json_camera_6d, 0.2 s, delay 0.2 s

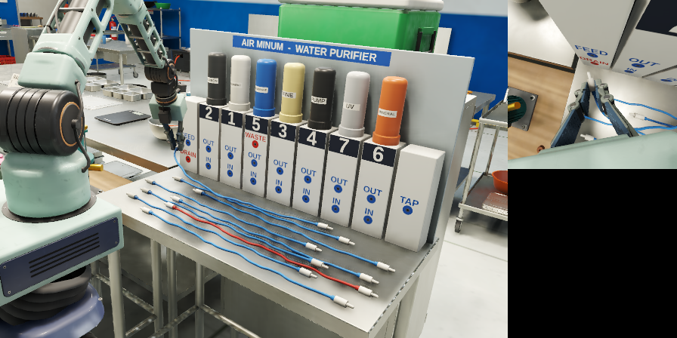R -249 -82 1407, 4 69 73, 99 8 -13, 13. Base. Camera 563, 5 -93 -36
{"arm": {"position": [-0.249, -0.082, 1.407], "rotation": [0.144, -0.723, 0.676, 0.989, 0.080, -0.125], "gripper": 0.013}, "base": [0.000, 0.000, 0.000]}

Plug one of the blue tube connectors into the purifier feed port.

{"arm": {"position": [-0.255, -0.110, 1.405], "rotation": [0.406, -0.676, 0.615, 0.902, 0.186, -0.390], "gripper": 0.000}, "base": [0.000, 0.000, 0.000]}
